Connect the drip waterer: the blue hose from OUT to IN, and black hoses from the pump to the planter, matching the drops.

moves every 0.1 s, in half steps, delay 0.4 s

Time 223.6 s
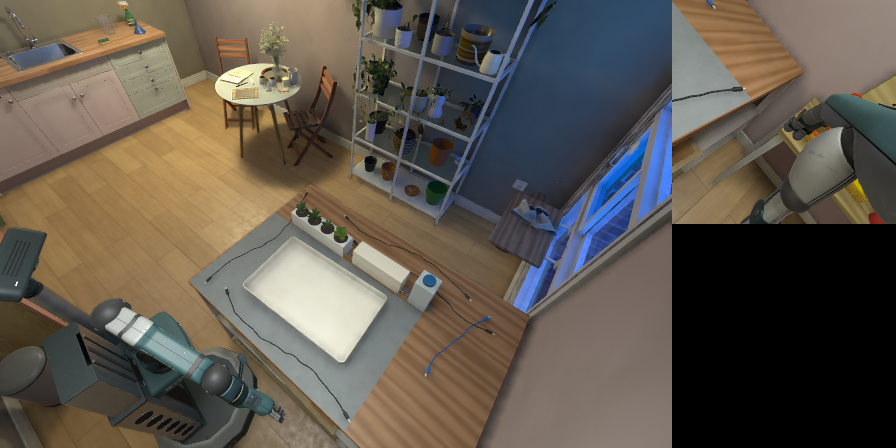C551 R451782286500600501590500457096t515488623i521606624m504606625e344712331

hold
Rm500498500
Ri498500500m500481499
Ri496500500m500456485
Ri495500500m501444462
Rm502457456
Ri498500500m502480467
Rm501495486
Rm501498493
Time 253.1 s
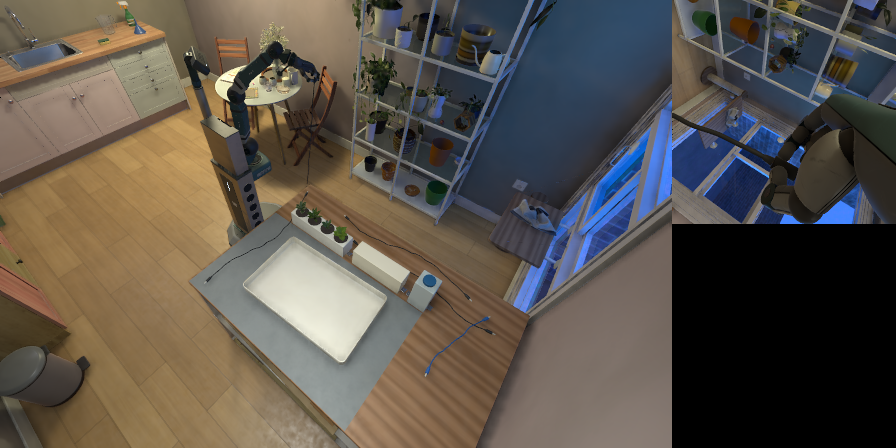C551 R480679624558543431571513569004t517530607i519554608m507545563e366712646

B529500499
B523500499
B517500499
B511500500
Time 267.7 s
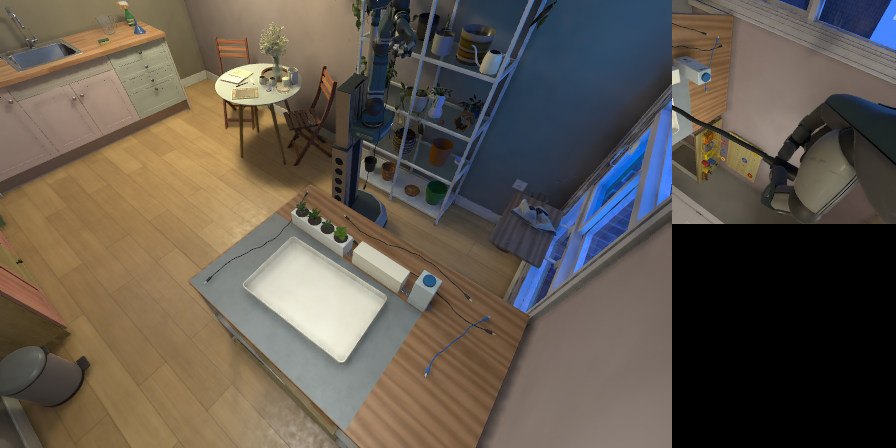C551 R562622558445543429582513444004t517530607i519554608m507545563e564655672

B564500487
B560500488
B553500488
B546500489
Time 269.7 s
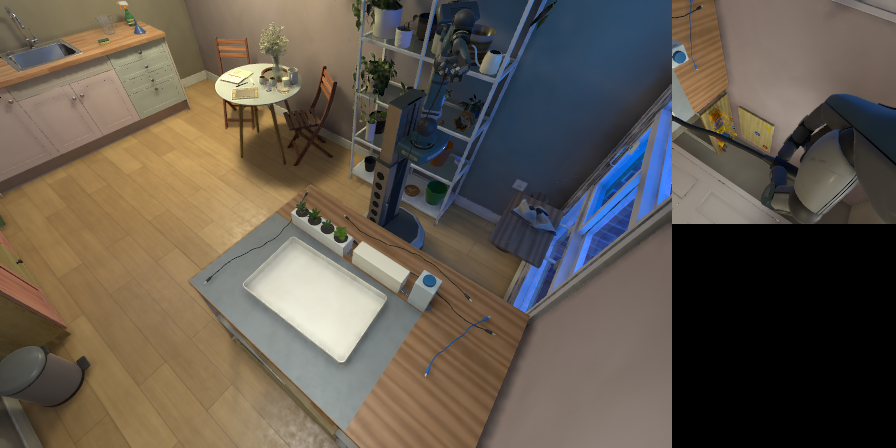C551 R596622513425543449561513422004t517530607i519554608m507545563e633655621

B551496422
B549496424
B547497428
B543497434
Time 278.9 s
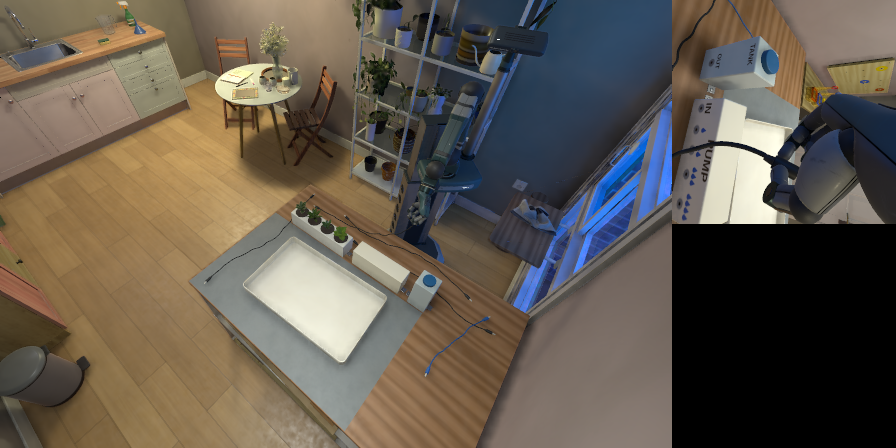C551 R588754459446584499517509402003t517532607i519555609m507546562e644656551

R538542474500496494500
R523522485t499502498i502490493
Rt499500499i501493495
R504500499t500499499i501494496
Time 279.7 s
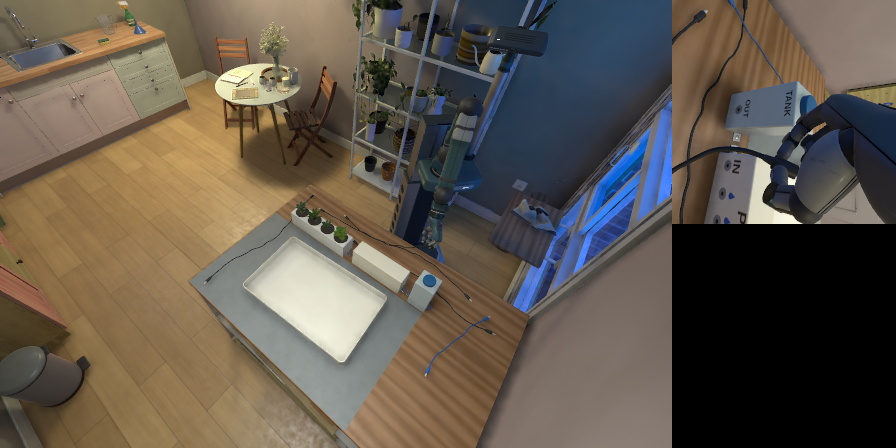C551 R605776446454589496525509404004t517531607i520554608m507546562e639661532

hold
hold
hold
hold
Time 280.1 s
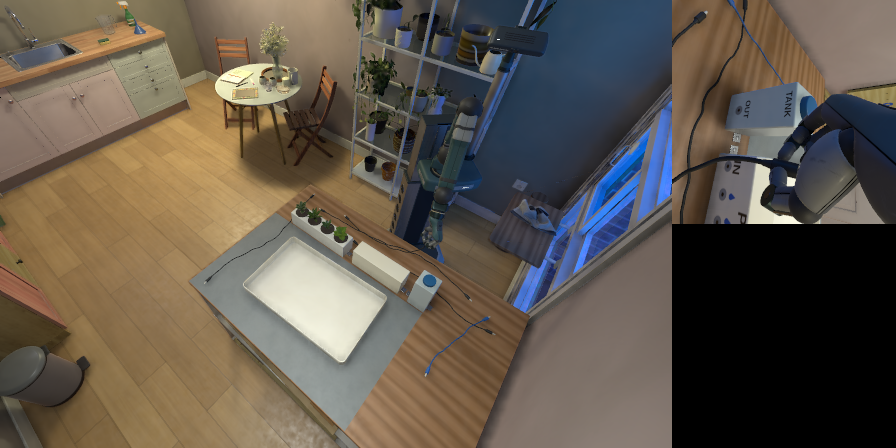C551 R605776446455589497525509404004t517529607i519553608m507545563e639661532

R511514507498502499500
R522530516496502495500
R535546527496504493500
R545558532495506491500
R551568537495506489500
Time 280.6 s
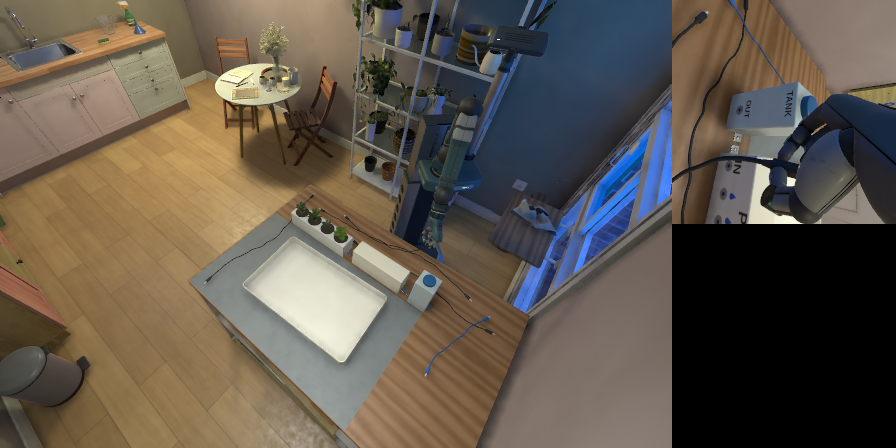C551 R605776446455589497525509404004t517529607i519553608m507545563e639661531

R549572538497506489500t499503498i501494496
R538572530496510487500t500504498i502493495
R526574524497514484500i502492495
R504578513499520484500t500505497i502491494
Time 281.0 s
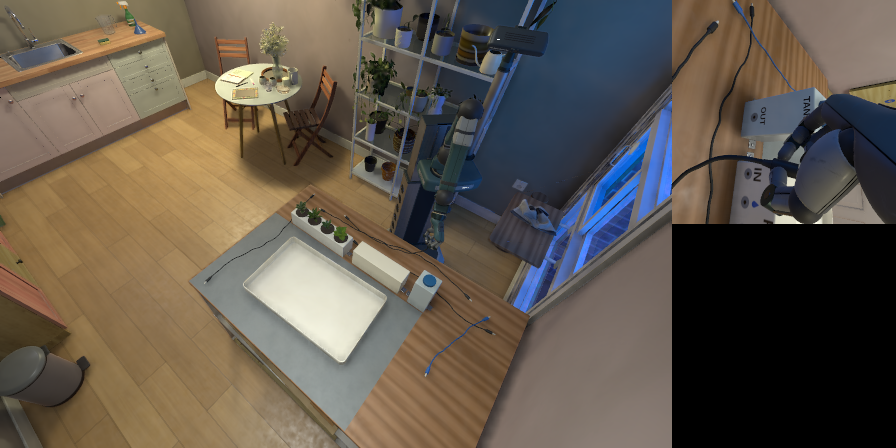C551 R612785451459591495522505403004t517529607i519553608m507545563e639662528

R485578505499524484500t499504498i500492495
R468572497499528484500t499500498i499495496m500501499
R457566496500528485500
R446554495499528490500t499501498i501494496m500501500
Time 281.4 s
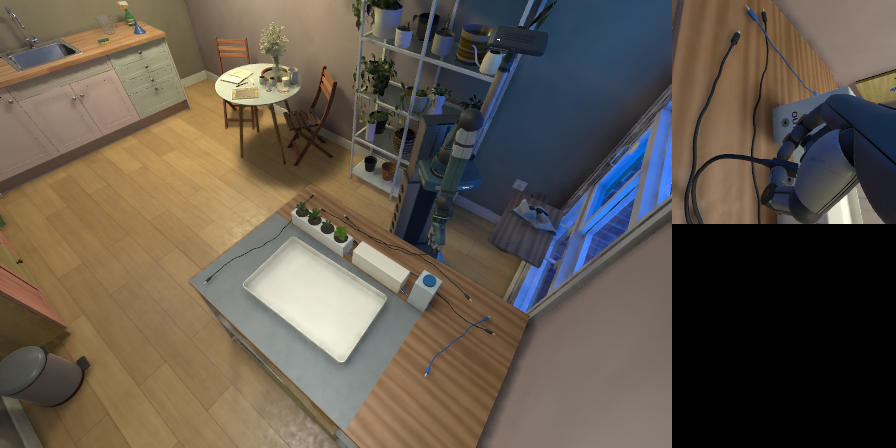C551 R620801458468594495515500401004t517530607i520554608m507545563e637668518

R438544496500526492500t500503498m500500501
R434538495500524492500t500504498i501494497
R436536494498522494500t500505497i501493496m500499500
R443530496499518496500t500504497
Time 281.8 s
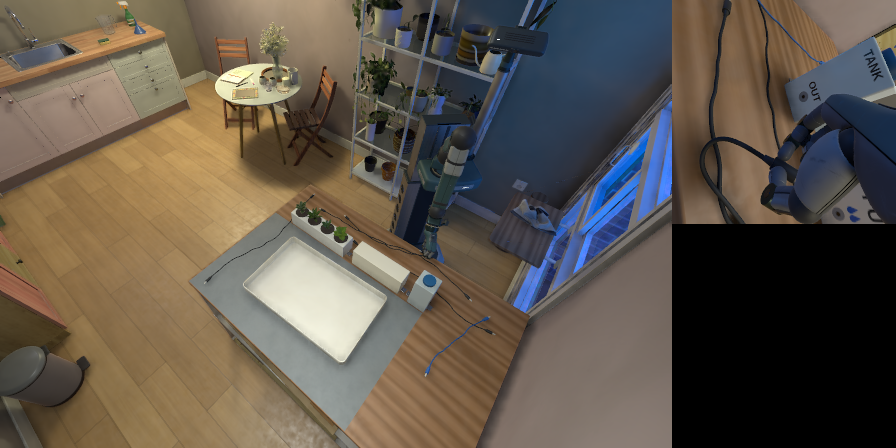C551 R615817458479598501495500400005t517529607i519553607m507545563e630679505

R452526500499514496500m500500499
R465522502498510499500t499501498i500494497
R476520503498506501500
R484514503500504500500m500500501
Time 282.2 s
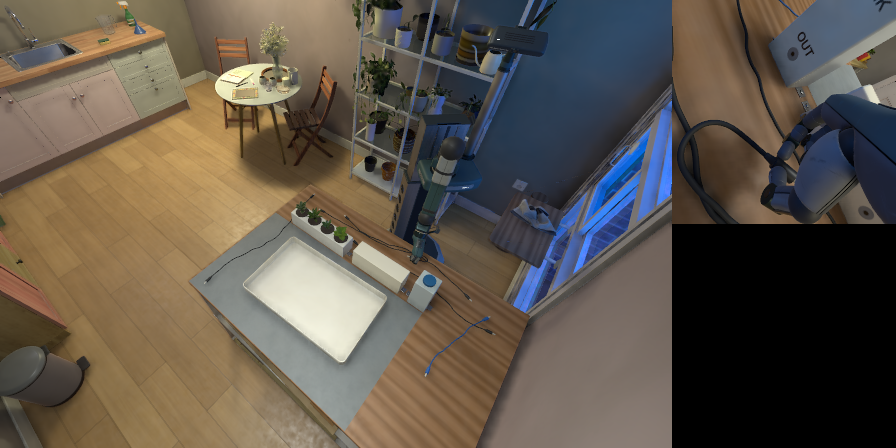C551 R602826457485599504477500403004t517530607i520554608m507545563e621687500

R490510503
hold
hold
hold
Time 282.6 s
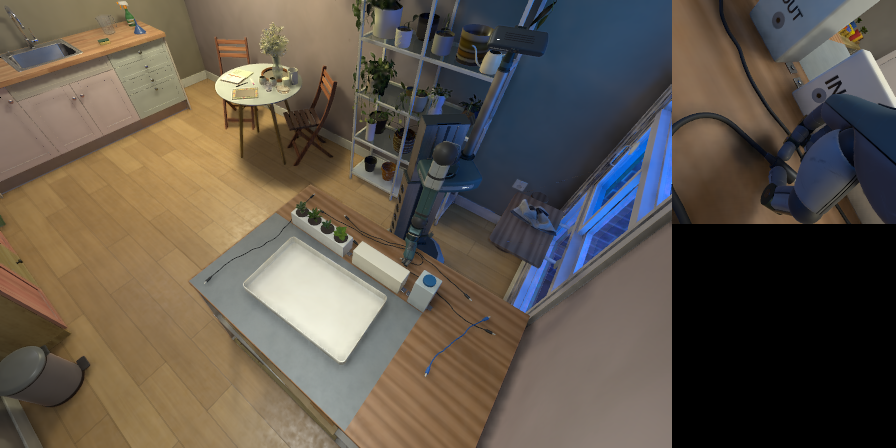C551 R595831457487599504469500405005t517530607i519554608m507545562e615692499

hold
hold
R498504501t500501499i501496497
R498506501501498502500m500499502
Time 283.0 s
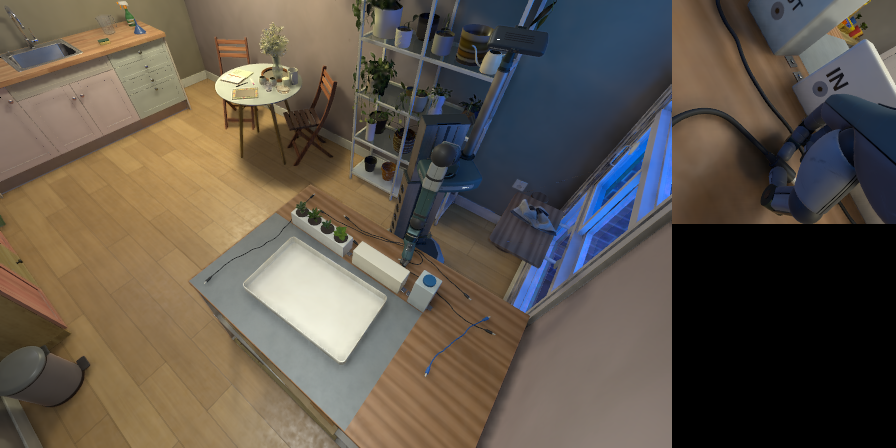C551 R594832457487599505468500405005t517529607i519554608m507545563e614693499

R498508501502494506500t500500499i501497498m500499503
R496508501501490510500m500499503
R492506502502484514500m500500502
R490504503506478519500m500500502
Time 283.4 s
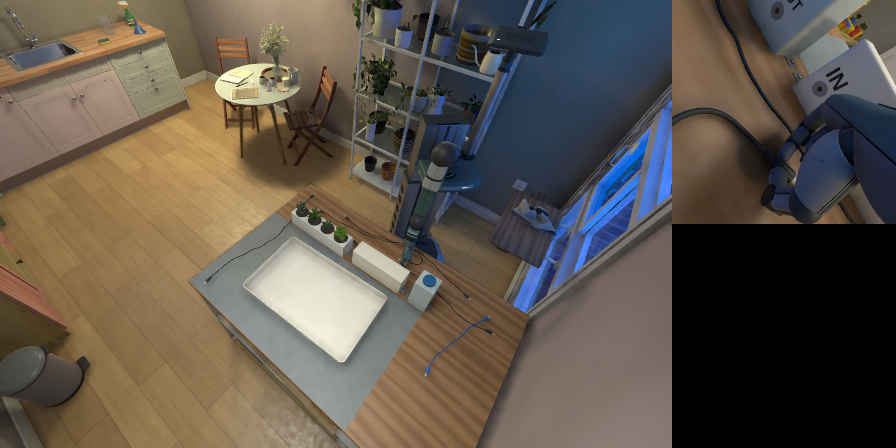C551 R594833457487599504468500405005t517530607i519554608m507545563e614694499

R489504503505474524500
R487504506503474524500
R485504507504476526500
R485506507504476526500t500502499m500500499
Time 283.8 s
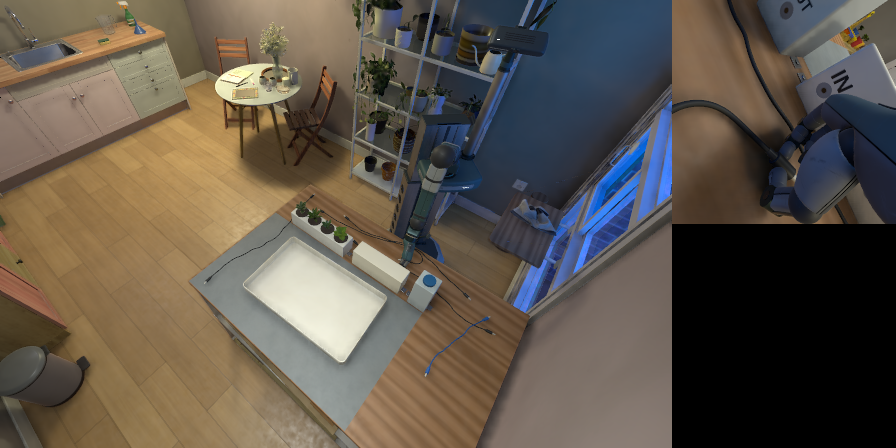C551 R592833457480598504476499403005t517529606i520553607m507544566e614695498

R485506505502476527500
R485506507500478529500
R483506507498480530500m500500499
R483506507498482528500
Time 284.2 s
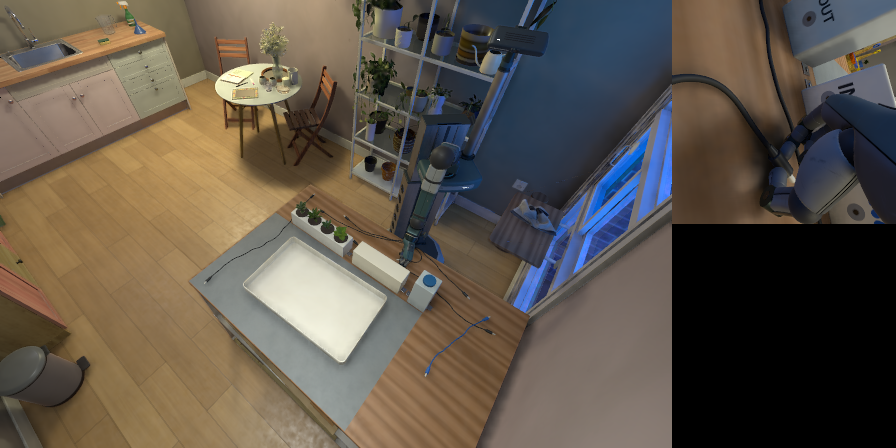C551 R589833458463593501494499400005t517529606i520553607m507544568e613696497

R485506505499486523500
R489506503499490517500
R493506504499494511500
hold
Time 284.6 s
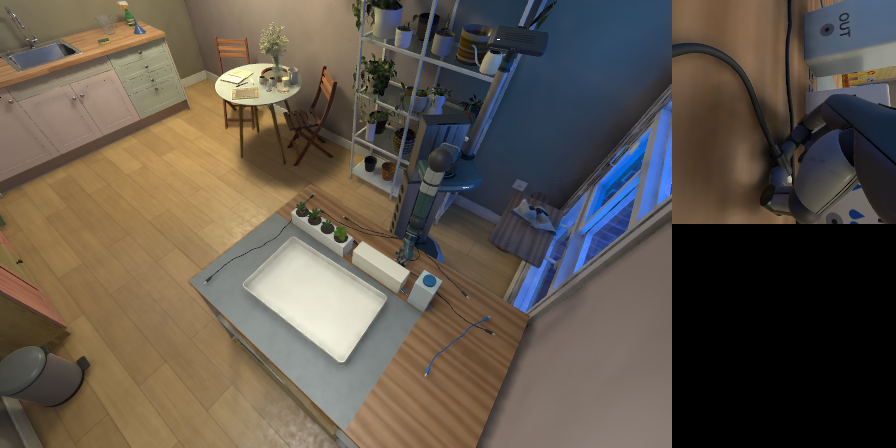C551 R586833458445583493510499401004t517529606i520554607m507544567e612699496

hold
hold
hold
hold
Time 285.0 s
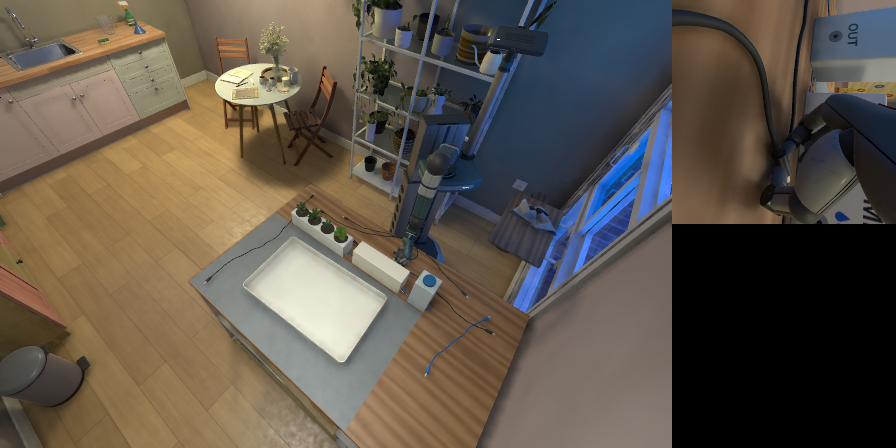C551 R584832459436576488518499402004t517529606i519554607m507544566e610702495

Rt500503499i501495498
R498506501t500506498i501492497m500500499
Rt500507497i501491496m500501498
hold
Rm500501498
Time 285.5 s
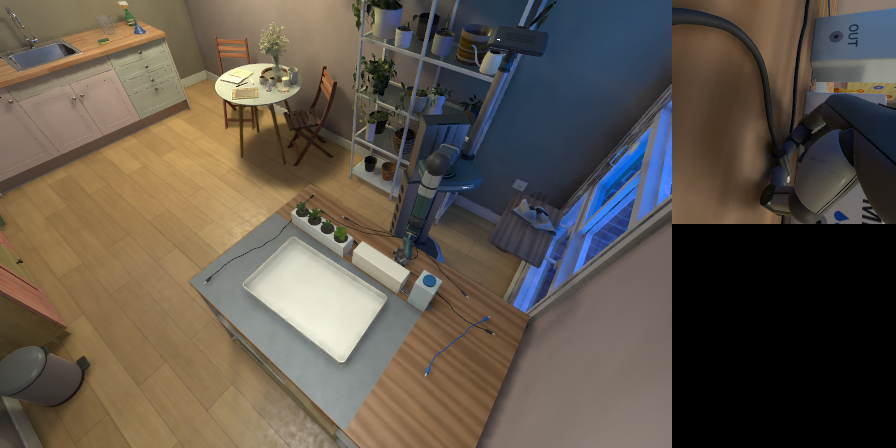C551 R583832459435575487518499402004t517529606i519554607m507544566e610702495

hold
hold
R496500499
R496492499
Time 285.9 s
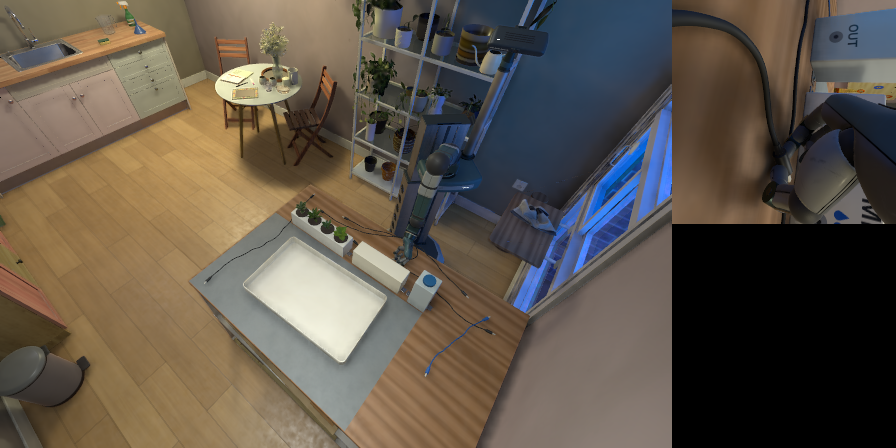C551 R584832459435575488518499402003t517532607i519555608m507545565e610702495

R498482499502498501500
R498474501507496502500t500501498i502492496m500500499
R498474499514490504500t499499498i501494497
R498478499521486506500
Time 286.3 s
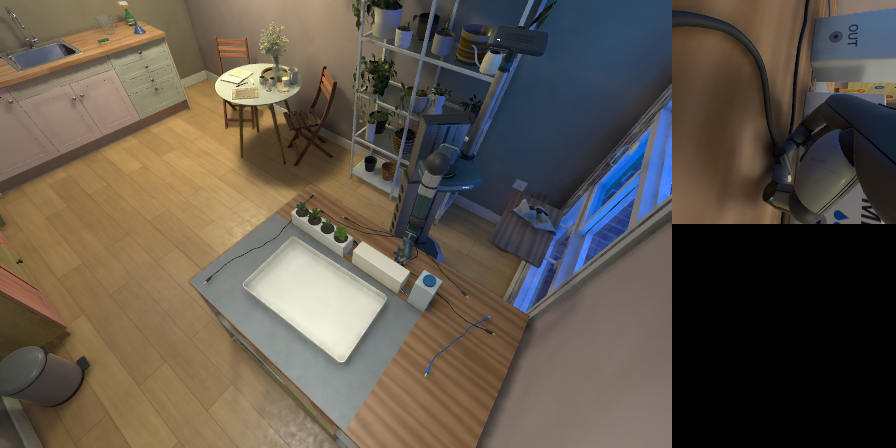C551 R583832459435575488518500402003t517532607i519555608m507545563e610702495

R498482499525482507500t500500498
R497486497527480506500i501494497m500500501
R497488497527478506500
R497488497527478506500
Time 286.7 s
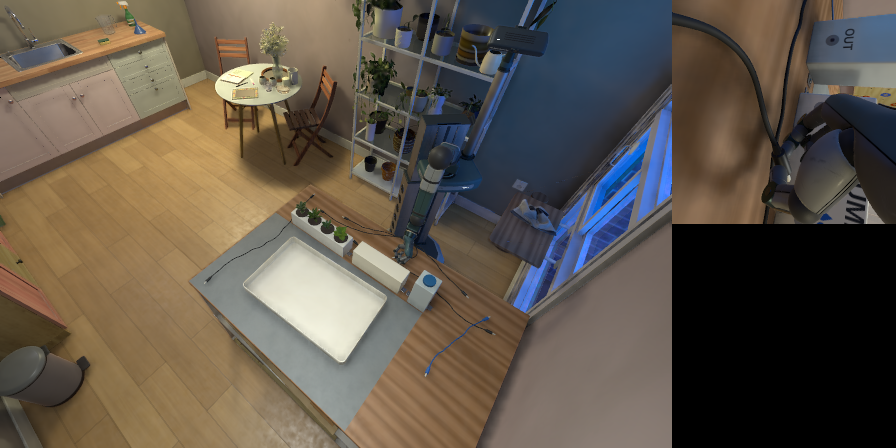C551 R583827459434575490523507403004t517531607i519555608m507545563e612696498

R495488497527478506500
R493490496527476506500
R490494495526476505500
R489498493526476505500
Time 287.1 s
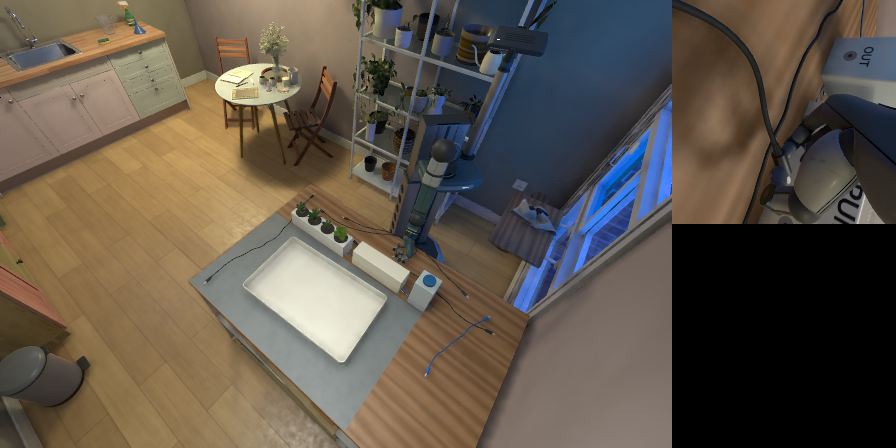C551 R582824458431572494536528411005t517530606i519554608m507545563e614690501

R488500493524476503500
R488502495524476503500
R488504495523476501500
R488506495523478499500
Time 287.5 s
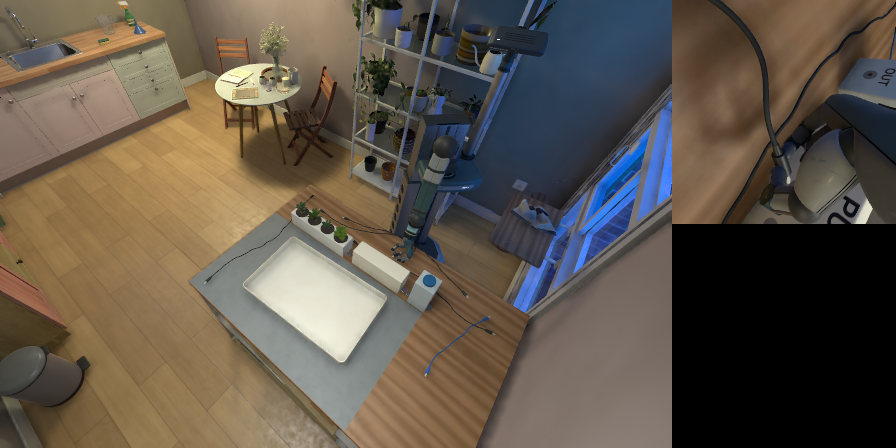C551 R580822457429570496549546426005t518530606i519554608m507545563e616687503

R491506497518482499500
R493504498513486500500
R496502499506492500500
hold
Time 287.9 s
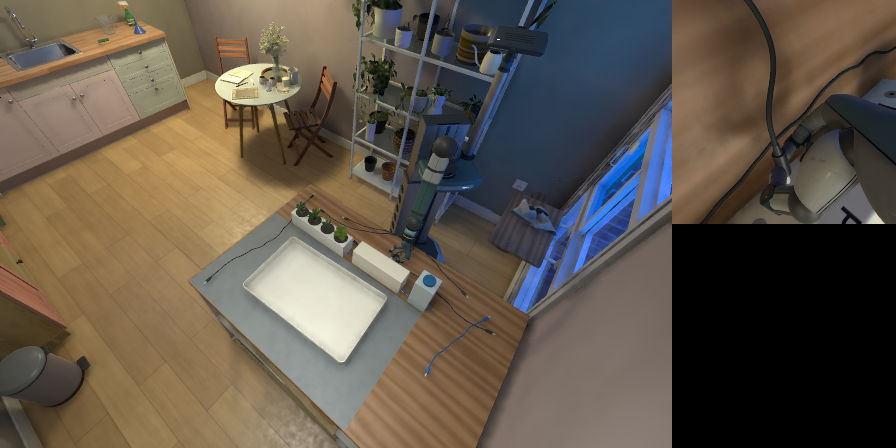C551 R578823456428569495560558445005t518530606i519554608m507545563e615687503

R500500500
hold
hold
hold
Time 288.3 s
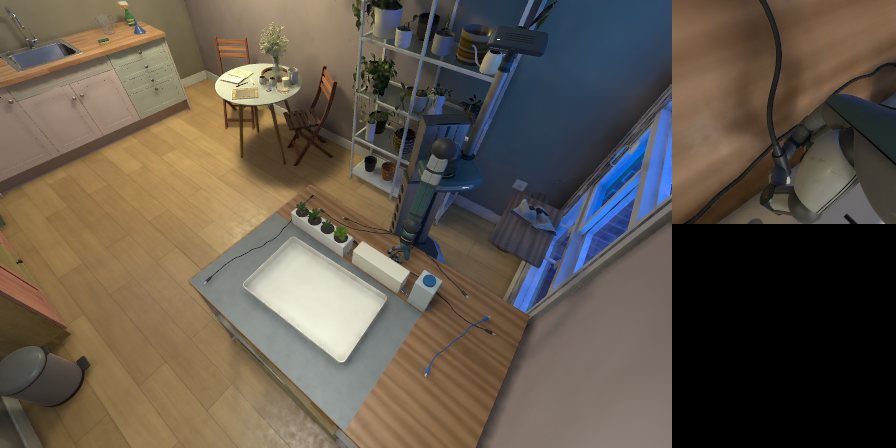C551 R576824456429570495564562455005t518530606i519554608m507545563e614689502

hold
hold
hold
hold
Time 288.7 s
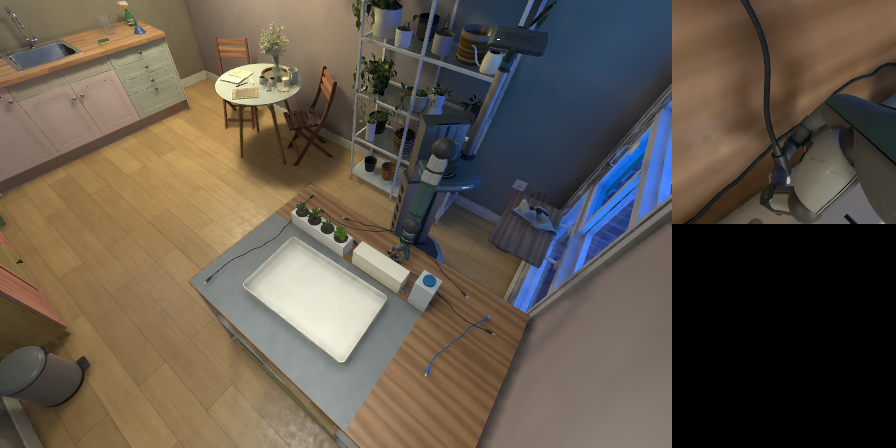C551 R576824456429570495564562455005t518530606i519554608m507545563e614689502

hold
hold
hold
hold
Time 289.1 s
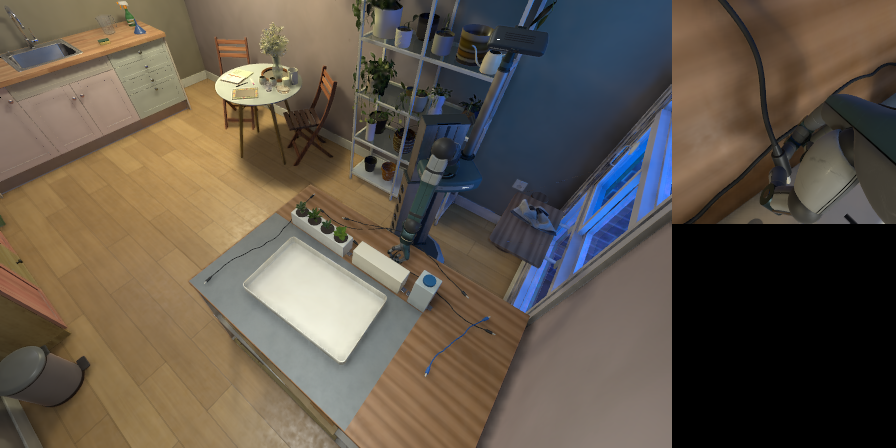C551 R576824456429570495564562455005t518530606i519554608m507545563e614689502

R499500498500498500500
R493504492499494504500t498502499i501495497
R487508485498490507500
R484510480498490507500
R483508478497492505500
R486502481
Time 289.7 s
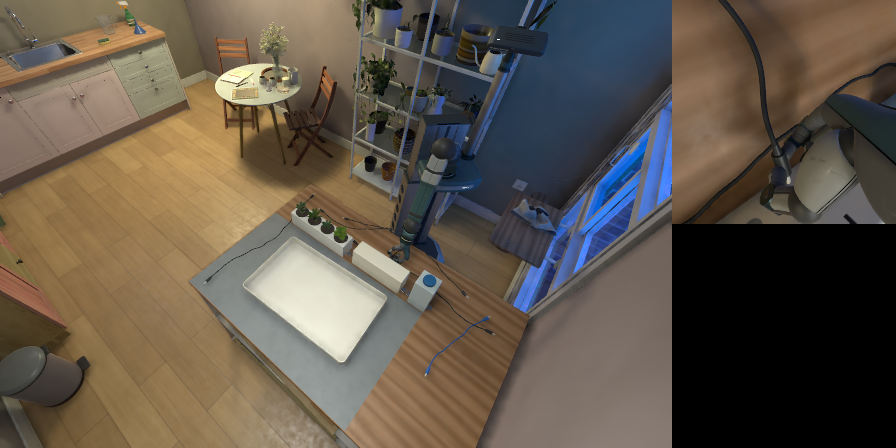C551 R576824455428570494564562456005t518530606i519554608m507545563e614689502

R490500488
R493500492
R495500491
R496500493
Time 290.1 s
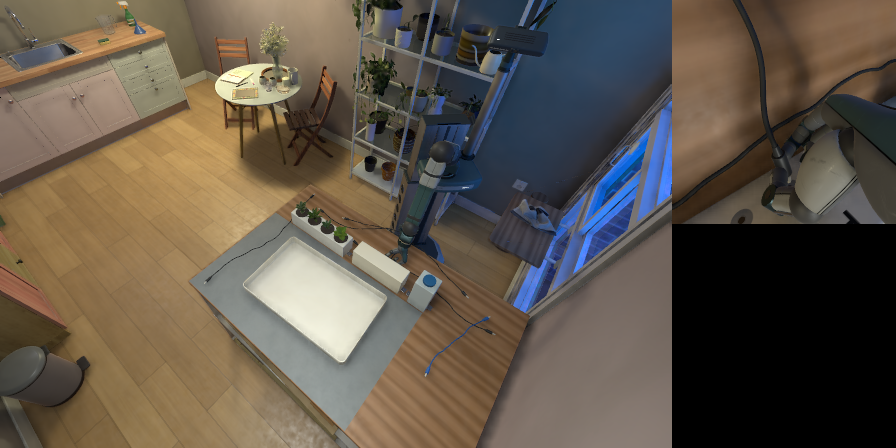C551 R573825451426566488564564459005t516530607i519554608m507545563e613692501

R496498493t500502499i501494497
R496500495500500500500i501495497
hold
Rt500503498i502494496
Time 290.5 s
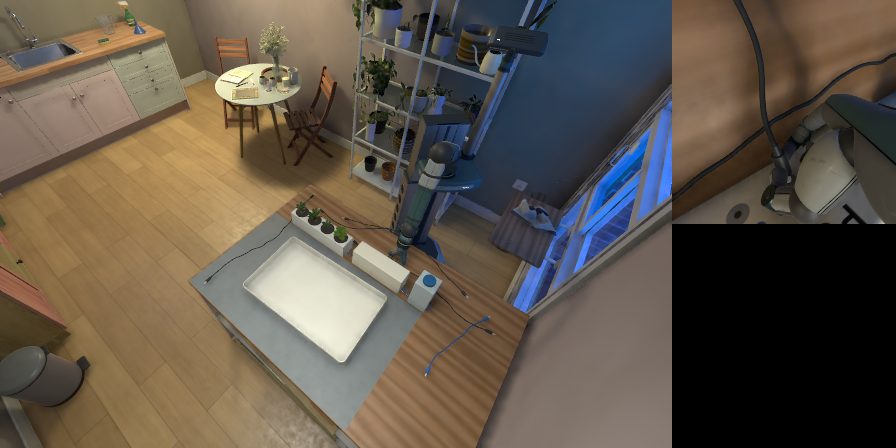C551 R571825449426566488564565459004t517530607i519554608m507545563e612693500

Rt500504498i502493496m500500499
Ri501492495
Rt499501499i499495497
hold
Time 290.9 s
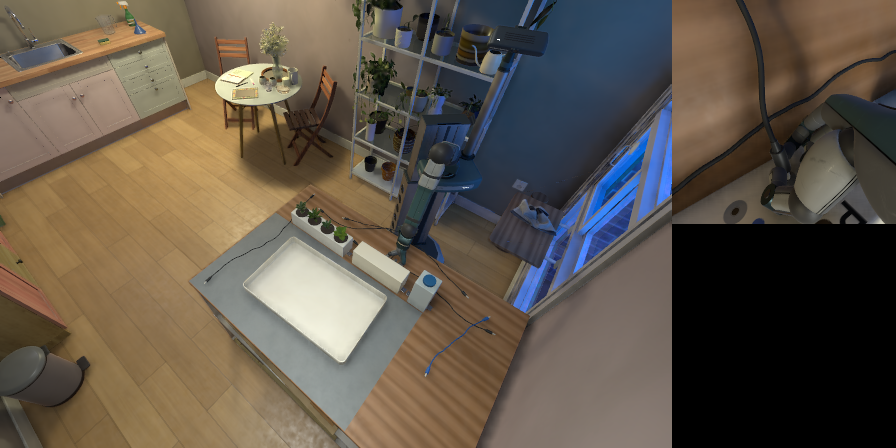C551 R571825448426566488564565459004t517530607i519554608m507545563e612693500

Rt499501498i501493496
Rt499503498
R501500502t500505497i502492495
R507498510i502491495
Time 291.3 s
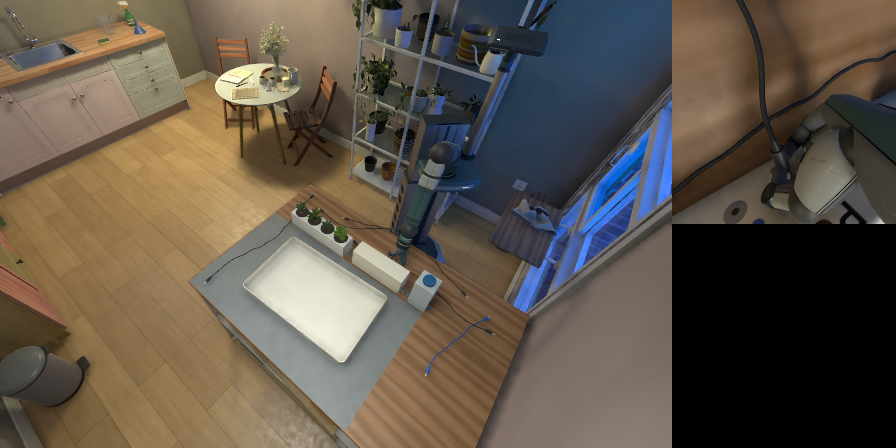C551 R571825448426566488564565459004t517530607i519554608m507545563e612693500

R513500517i502492495
R510500514t499500498i499495497
Rt499500499
Rt500500499m500500501
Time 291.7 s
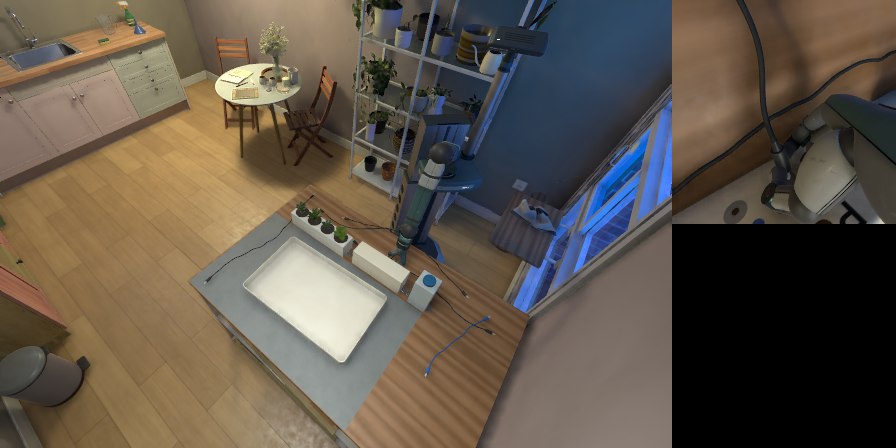C551 R571825449426566488564565459003t517531607i520554608m507545562e612693500

Ri501494497
Rt500502499
hold
Ri501494496
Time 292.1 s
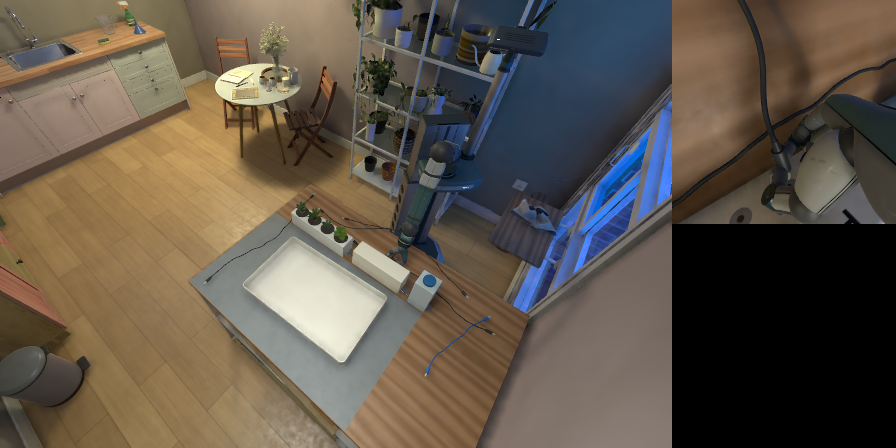C551 R573825451426566488564564459004t517530606i519554608m507545562e613692501

Rt500503498m500500499
hold
hold
R500500500499502498500
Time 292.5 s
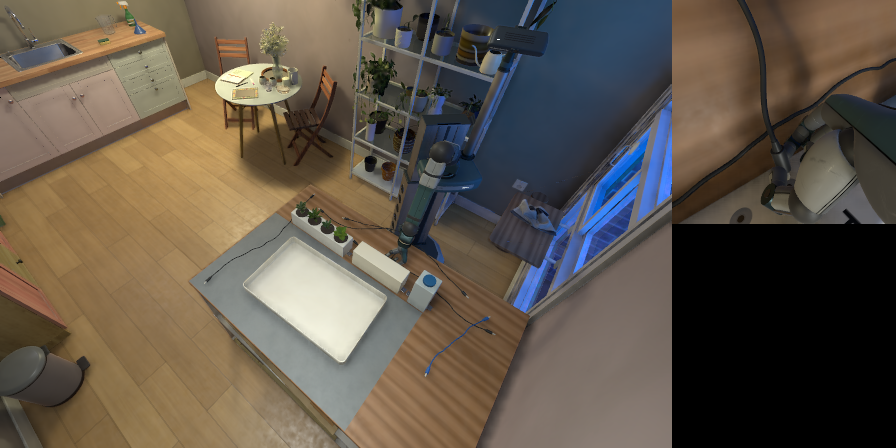C551 R573825451426566488564564459004t517530607i519554608m507545563e613692501

R498500499499506498500
R494498493
R490498488
R490500488
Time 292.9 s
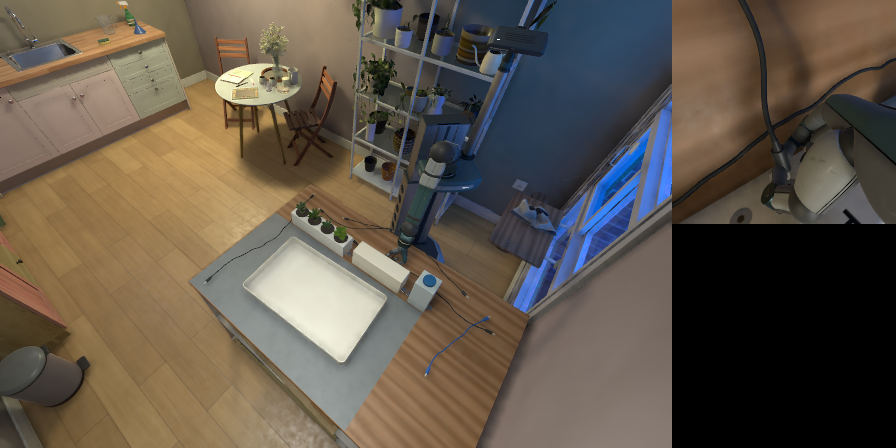C551 R573825451426566488564564459004t517531607i519554608m507545562e613692501

R493500490
R493500492
R496500495
R497500497
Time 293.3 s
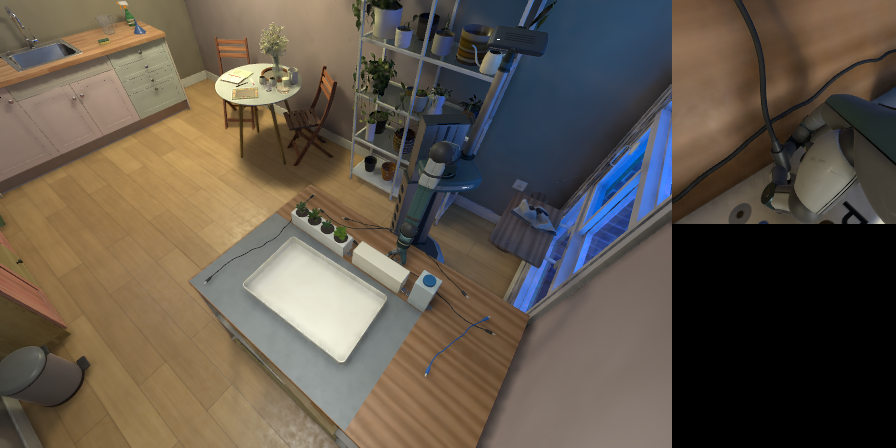C551 R571825449426567490564564457004t517531607i519554608m507545562e613693500

hold
hold
Rt499503498i502492496
Rt499505497i502490495
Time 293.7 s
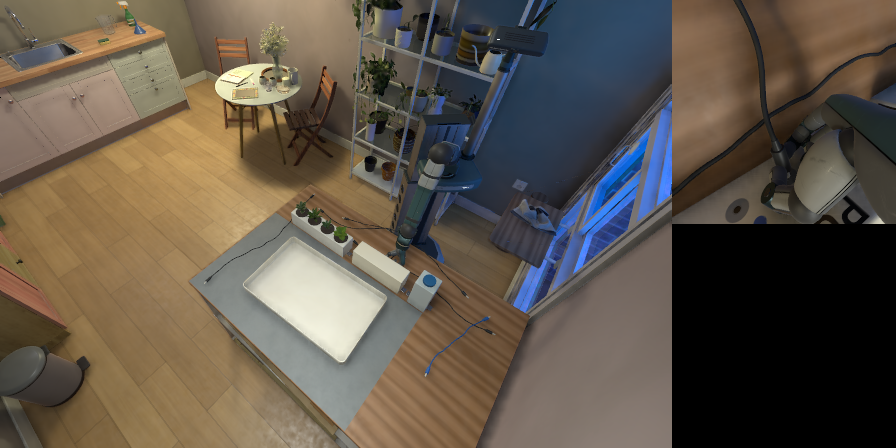C551 R570825448426567490564564457004t517531607i519554608m507545562e612694500

R497500497t499506497i502489494
R496500493t499502498i500493496
R493500492t499503498i500491495
R493500492t499504497i501490494
R497500497t499503498i502491495
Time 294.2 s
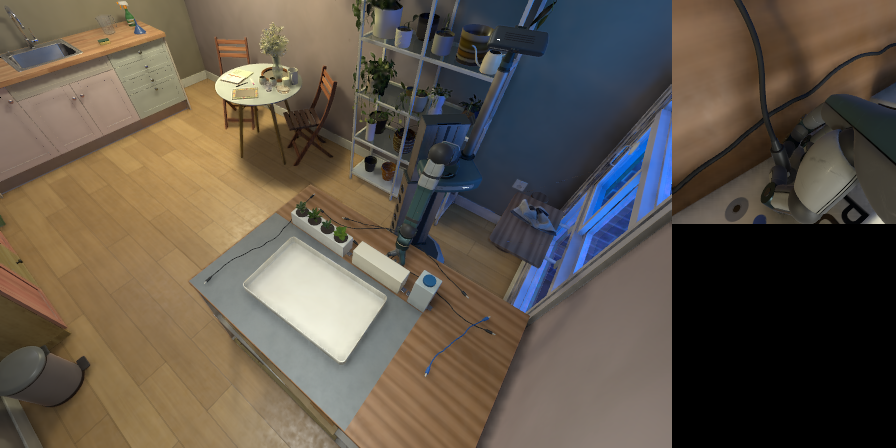C551 R570825448426567490564564457003t518531607i520554608m507545562e612694500

R500500500t499504497i502490494
Rt499505496i501489493
Rt499506495i501488492
Rt499505496i501489493
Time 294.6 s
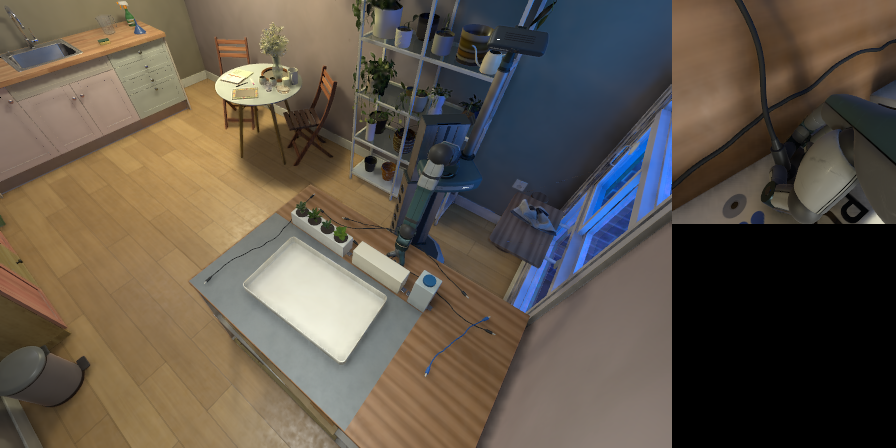C551 R569825447426567490564564457003t518531607i519554608m507545562e612694500

Rt499503497i502490494
Rt499503498i501492496
Rt500501499i500497498
Rt500499500i499501500
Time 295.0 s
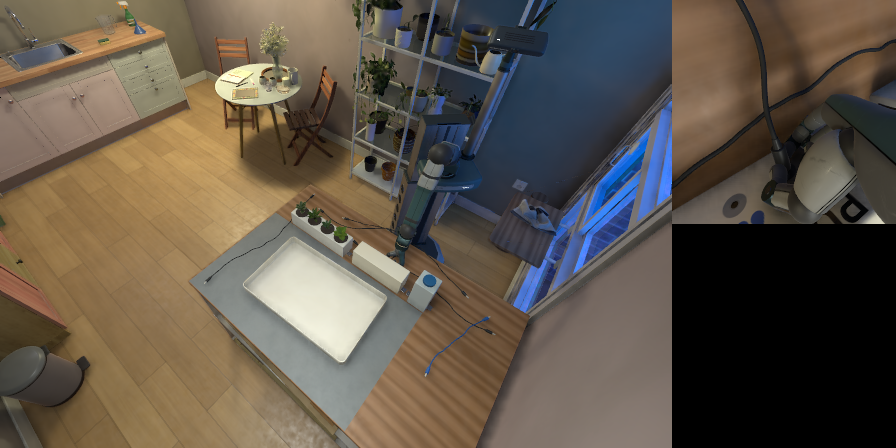C551 R569825447426567490564564457003t518532607i519555608m507545562e612694500

Rt500497500i500503500
Rt499495500i499504499
Rt498493499i498512499m500499505
Rt499492499m500498507
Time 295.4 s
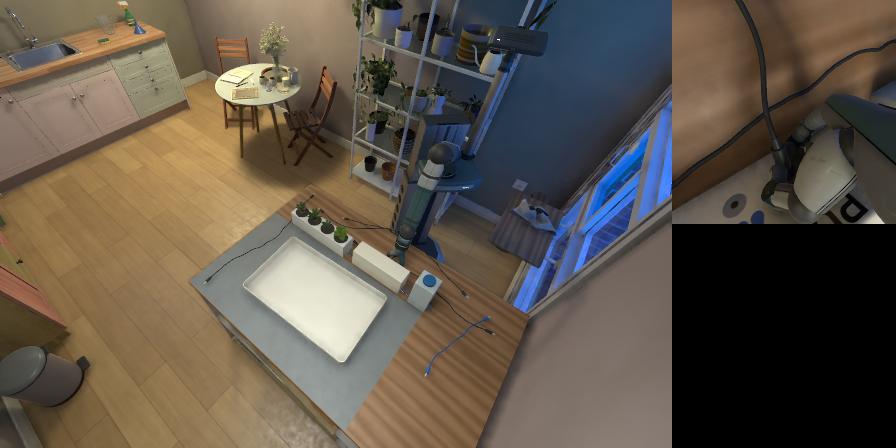C551 R569825447426567490564564457003t518532607i519555609m507545562e612694500

Rt500499500i499507500m500499508
Rt500502500i500501500m500500506
Rt500504500m500500505
R501500502
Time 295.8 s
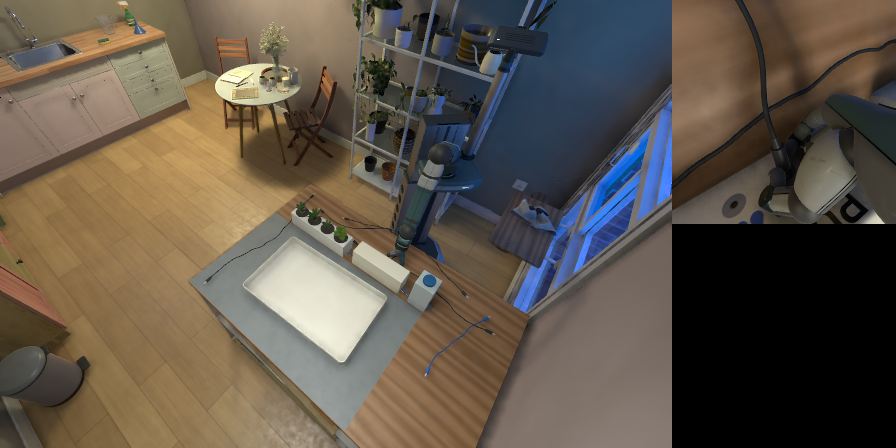C551 R569825447426567490564564457011t517527607i518561608m507545563e612694500

R503500503498502501500
R504498507
R507498510496504499500
R508498514496506499500
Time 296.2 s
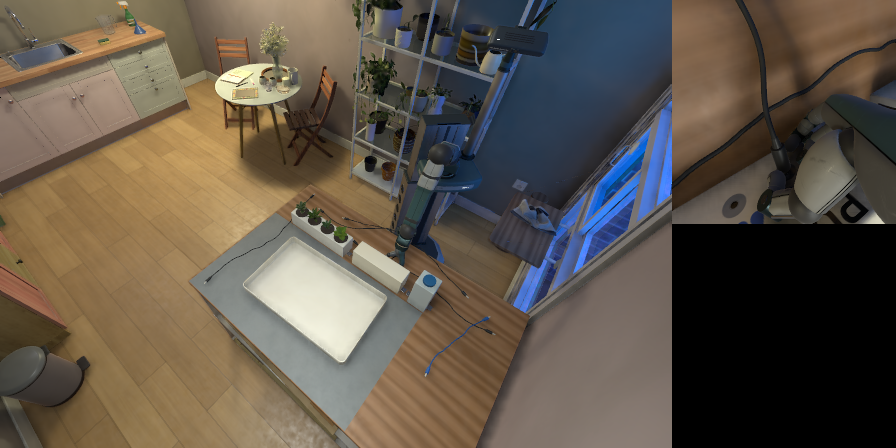C551 R569825447426567490564564457015t517526607i517567608m507543572e612694500

R508498512496506499500
R505498509
R502500506498502501500
hold
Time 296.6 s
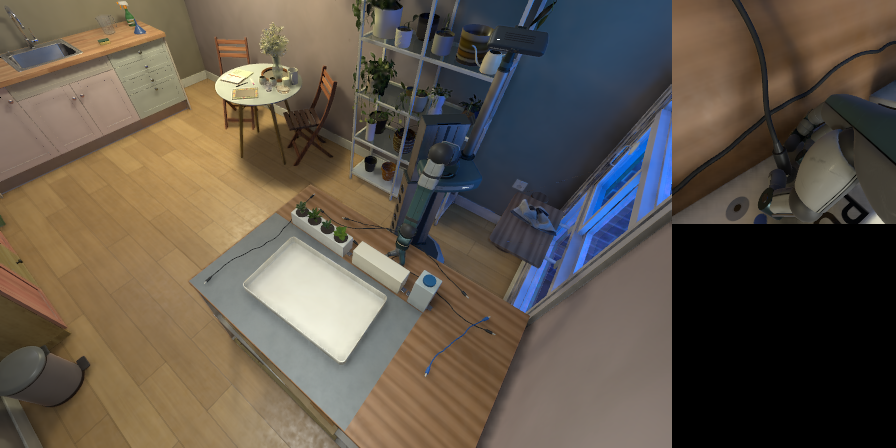C551 R570825448426567490563563455013t517527606i517567608m507543574e612693500

hold
hold
Rt500503500i500495500
hold
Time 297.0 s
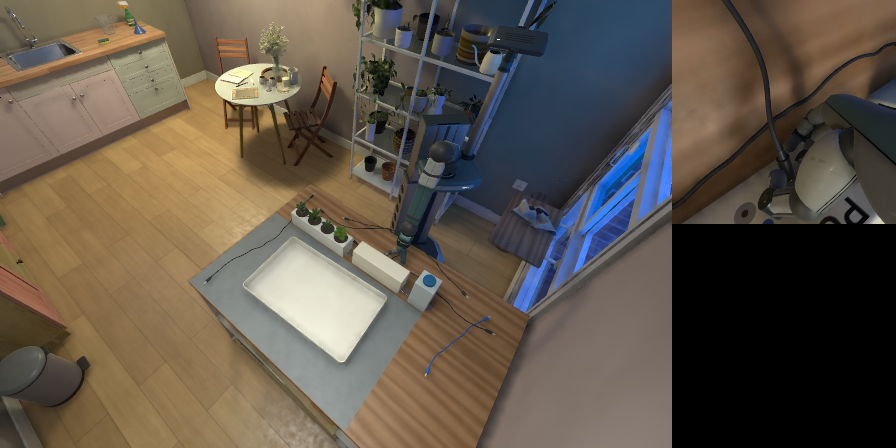C551 R571825450426566491562562451013t517527606i517567608m507543574e612692501

Ri501495500
Rt501503500i501495500
Ri501495500
Rt500503500i500495500
Rt500503500i500501500
